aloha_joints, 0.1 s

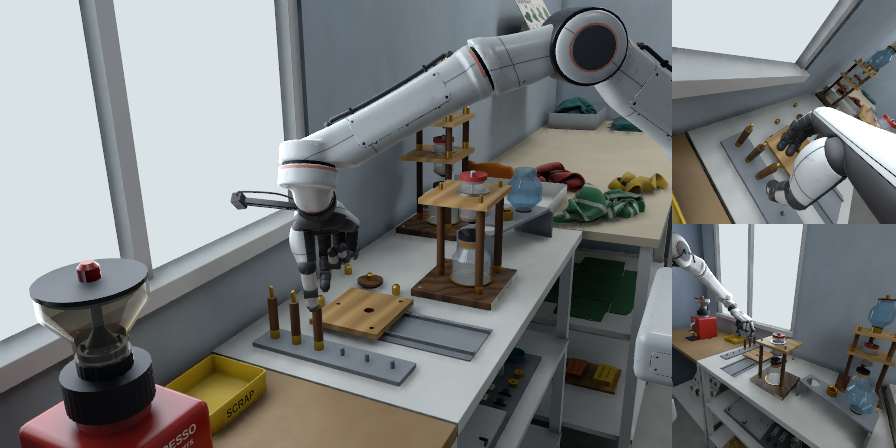R joints -31 45 72 -64 86 87, 703 236 130, 0 0 -100, 42 -91 0, 56, tips 22 27 177, 34 104 178, 9 105 178, -15 57 94, -30 56 84. Torso joints 531. Base. Camera 121 1099 593, 50 -81 -31, -86 -51 -5
[-0.550, 0.790, 1.251, -1.116, 1.500, 1.514, 0.41, 0.022, 0.027, 0.177, 0.034, 0.104, 0.178, 0.009, 0.105, 0.178, -0.015, 0.057, 0.094, -0.030, 0.056, 0.084, 0.531, 0.000, 0.000, 0.000]

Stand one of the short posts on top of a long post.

[-0.550, 0.798, 1.256, -1.114, 1.487, 1.528, 0.36, 0.022, 0.031, 0.177, 0.034, 0.099, 0.178, 0.009, 0.101, 0.178, -0.015, 0.057, 0.094, -0.030, 0.056, 0.084, 0.531, 0.000, 0.000, 0.000]
